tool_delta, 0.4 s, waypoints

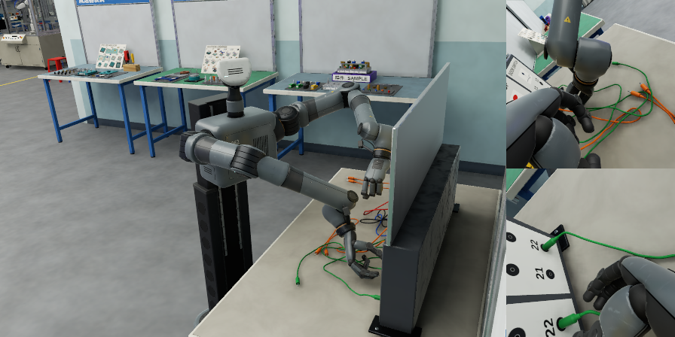R 333 856 1210, 85 31 -44, -51 70 -50, 38, tips 17 19 124, 26 73 124, 6 73 125, -13 41 69. L 369 745 1467, 0 100 1, 47 -1 88, 14, tips 18 -25 108, 26 -68 109, 6 -43 75, -13 -40 67. Base. Camera 921, -2 39 92, 100 6 0

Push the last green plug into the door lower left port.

R544514401495509507499t500502500i500500500m500499500r500500498 L539379529500499530501t500500500i500500500m500500500r500500500 B500500500
